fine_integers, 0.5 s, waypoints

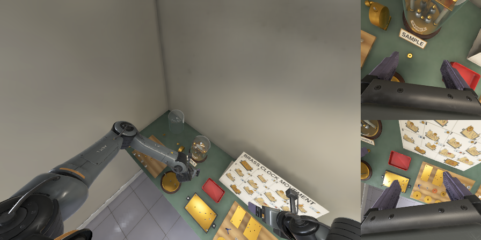R 404 -248 347, 24 9 -97, 35 -94 0, 94. L 445 101 125, 46 0 -89, 12 -99 6, 94. Base. Camera 221 40 966, 49 32 -81, 55 -84 0
40408,-24846,34678,-30204,-5392,-3993,9400,44471,10105,12517,30123,2006,7385,9400,0,0,0

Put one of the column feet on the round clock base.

40413,-24854,34722,-30206,-5393,-3995,9400,45185,12565,12302,30628,1418,7631,9400,-42,-25,-2
